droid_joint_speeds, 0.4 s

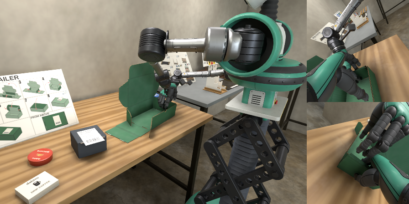R joints 41 32 -52 72 -90 65 105, 476 -101 813, 0 10 -100, -2 100 10, 4, tips 16 47 122, 21 66 125, 4 68 124, -13 67 122, -27 68 110. L joints 91 28 -121 97 110 -13 -30, 424 -57 889, 3 -18 -98, -21 96 -19, 76, tips 11 12 123, 23 -79 126, 6 -80 125, -10 -40 67, -22 -39 60. Torso joints 333. Base. Camera -142 920 1308, 54 -76 -36, -80 -60 6

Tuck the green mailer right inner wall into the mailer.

[0.01, 0.00, -0.01, 0.01, 0.00, 0.00, 0.01, 1.00, 0.000, 0.000, 0.000, 0.000, 0.000, 0.000, 0.000, 0.000, 0.000, 0.000, 0.000, 0.000, 0.000, 0.000, 0.000, 0.69, -0.60, -0.99, 0.30, 1.16, 1.17, -0.07, 0.21, 0.000, 0.000, 0.000, 0.000, 0.000, 0.000, 0.000, 0.000, 0.000, 0.000, 0.000, 0.000, 0.000, 0.000, 0.000, -0.001, 0.000, 0.000, -0.001]
